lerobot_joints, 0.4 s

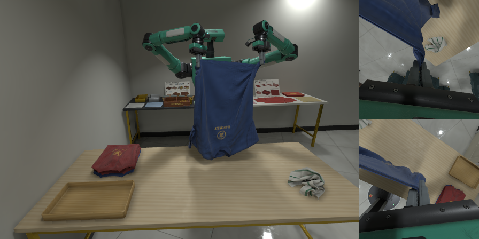R joints 134 36 -106 99 -71 85 20, 590 -155 700, 34 1 -94, 60 -77 21, 3. L joints 115 45 -79 102 95 -103 -92, 584 228 702, 35 1 -94, -47 87 -17, 4. Torso joints 860. Base. Camera 1772 -289 797, -94 1 -35, 2 100 -3
{"right_j1.pos": 134.0, "right_j2.pos": 35.6, "right_j3.pos": -106.1, "right_j4.pos": 99.2, "right_j5.pos": -71.1, "right_j6.pos": 85.1, "right_j7.pos": 20.2, "right_grip.pos": 2, "left_j1.pos": 114.6, "left_j2.pos": 45.1, "left_j3.pos": -79.2, "left_j4.pos": 101.8, "left_j5.pos": 95.3, "left_j6.pos": -103.3, "left_j7.pos": -92.4, "left_grip.pos": 4, "t1.pos": 860.3, "forward.pos": 0.0, "left.pos": 0.0, "turn_left.pos": 0.0}

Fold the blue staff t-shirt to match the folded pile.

{"right_j1.pos": 133.5, "right_j2.pos": 35.9, "right_j3.pos": -106.4, "right_j4.pos": 100.1, "right_j5.pos": -71.7, "right_j6.pos": 84.3, "right_j7.pos": 20.7, "right_grip.pos": 0, "left_j1.pos": 114.0, "left_j2.pos": 45.6, "left_j3.pos": -79.5, "left_j4.pos": 102.9, "left_j5.pos": 94.9, "left_j6.pos": -102.6, "left_j7.pos": -92.0, "left_grip.pos": 5, "t1.pos": 902.8, "forward.pos": 0.1, "left.pos": -0.1, "turn_left.pos": 0.0}
